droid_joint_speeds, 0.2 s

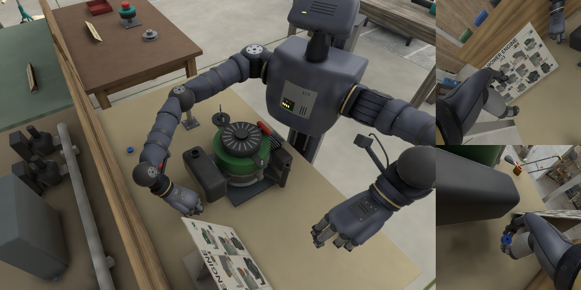R joints 87 18 -92 47 127 -84 -91, 612 -91 828, 1 0 -100, -43 90 0, 19, tips 15 29 124, 24 63 125, 6 64 125, -10 41 57, -21 41 52. L joints 123 67 -95 102 100 -75 13, 521 300 1072, 0 0 -100, -91 42 0, 58, tips 15 -10 125, 24 -83 126, 6 -83 125, -10 -40 66, -22 -39 60. Torso joints 569. Base. Camera 837 272 1639, -47 -44 -76, -65 76 -4

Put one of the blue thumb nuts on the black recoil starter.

[0.02, 0.01, 0.01, 0.03, 0.00, -0.03, -0.01, 0.95, 0.000, 0.000, 0.000, 0.000, 0.000, 0.000, 0.000, 0.000, 0.000, 0.000, 0.000, 0.000, 0.000, 0.000, 0.000, 0.00, 0.00, 0.00, 0.00, 0.00, 0.00, 0.00, 0.40, 0.000, 0.000, 0.000, 0.000, 0.000, 0.000, 0.000, 0.000, 0.000, 0.000, 0.000, 0.000, 0.000, 0.000, 0.000, 0.000, 0.000, 0.000, 0.00]
